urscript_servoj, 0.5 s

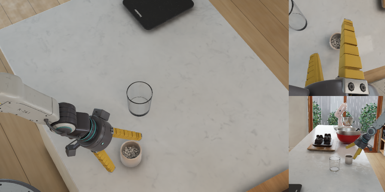R joints 23 24 119 2 -30, 516 -194 1001, 52 -22 -82, 4 -96 28, 101. Torso joints 502. Camera 267 -681 2196, 28 43 -86, 86 -51 2
servoj([0.4025, 0.4254, 2.0717, 0.0412, -0.5247])
rq_move(0)
set_torso([0.502])

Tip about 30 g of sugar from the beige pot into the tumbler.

servoj([0.4083, 0.5874, 1.9911, -0.0472, -0.5204])
rq_move(26)
